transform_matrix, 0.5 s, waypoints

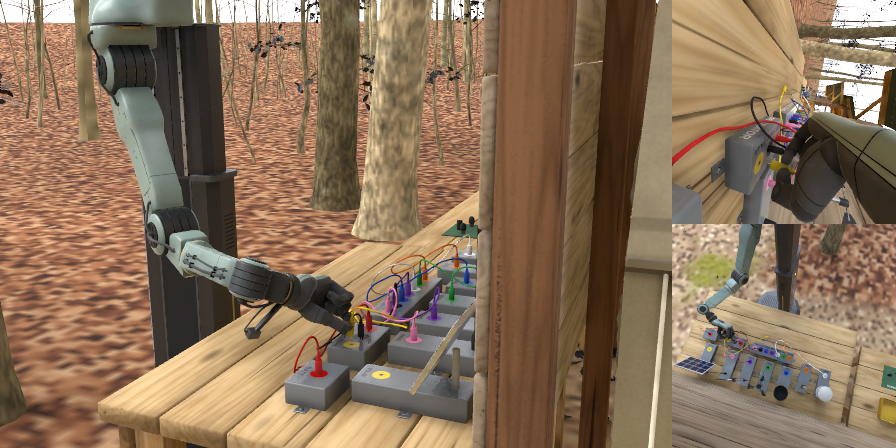R 162 611 85, -30 79 -53, -94 -33 2, 1, tips 22 41 129, 25 67 131, 8 54 76, -13 52 67. Base. Camera 1444 1177 625, -88 -41 -23, -42 91 -2
matrix: 0.160 -0.942 -0.295 0.162 -0.506 -0.335 0.795 0.611 -0.848 0.022 -0.530 0.085; gripper: 0.001; thumb: 0.022 0.041 0.129; index: 0.025 0.067 0.131; middle: 0.008 0.054 0.076; ring: -0.013 0.052 0.067
base: 0.000 0.000 0.000

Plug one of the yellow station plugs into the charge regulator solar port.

matrix: 0.162 -0.942 -0.295 0.163 -0.442 -0.336 0.832 0.612 -0.883 -0.004 -0.470 0.081; gripper: 0.000; thumb: 0.023 0.046 0.127; index: 0.026 0.061 0.128
